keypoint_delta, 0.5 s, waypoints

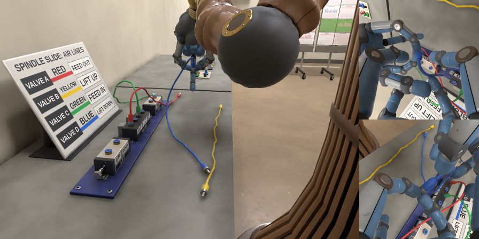R 50 215 1016, -5 64 -77, -100 -1 5, 0, tips 0 -9 162, 115 0 177, 0 9 162, -115 0 177. L 43 155 969, -7 76 64, 67 51 -53, 60, tips 0 40 179, 39 0 179, 0 -40 179, -40 1 179. Base. Camera 414, 0 38 93, 100 0 0

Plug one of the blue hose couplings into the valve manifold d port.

R500500500500500500500500500t500508493i500500500m500486488r500500500 L505526520487488512513508490t500488500i490500500m500509500r509499500 B500500500
